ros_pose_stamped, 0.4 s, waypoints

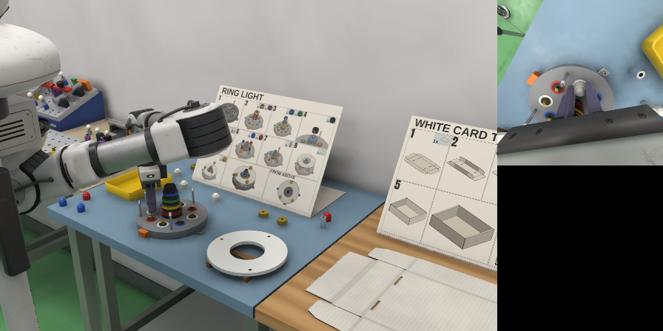R 592 56 41, 0 0 -100, 58 82 0, 20. Base. Camera -219 -927 668, 72 58 -38, 62 -78 -2
pose: {position: {x: 0.5923, y: 0.0559, z: 0.0408}, orientation: {x: -0.304, y: -0.953, z: -0.001, w: 0.001}}
gripper: {position: 0.0200}
base: {forward: 0.0000, left: 0.0000, turn_left: 0.000}

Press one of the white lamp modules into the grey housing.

pose: {position: {x: 0.5923, y: 0.0559, z: 0.0418}, orientation: {x: -0.304, y: -0.953, z: 0.002, w: -0.002}}
gripper: {position: 0.0350}
base: {forward: 0.0001, left: 0.0001, turn_left: 0.000}
